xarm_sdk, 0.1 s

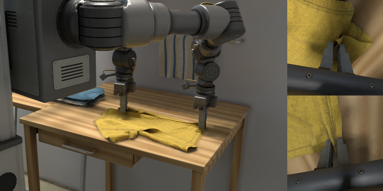R 591 -265 20, 0 0 -100, 98 18 0, 10. L 505 46 29, 0 0 -100, 93 37 0, 10. Base. Camera -528 -834 524, 76 57 -31, 61 -79 3
right.set_servo_cartesian([591.3, -264.9, 20.5, -179.9, -0.1, 100.6])
right.set_gripper_position(77)
left.set_servo_cartesian([505.1, 46.1, 29.2, -180.0, 0.0, 111.4])
left.set_gripper_position(75)
base.move(0.0, 0.0, 0.0)

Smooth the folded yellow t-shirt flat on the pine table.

right.set_servo_cartesian([593.6, -264.4, 20.3, -179.9, -0.1, 100.6])
right.set_gripper_position(54)
left.set_servo_cartesian([507.5, 46.5, 29.0, -180.0, 0.0, 111.4])
left.set_gripper_position(51)
base.move(0.1, 0.0, 0.0)
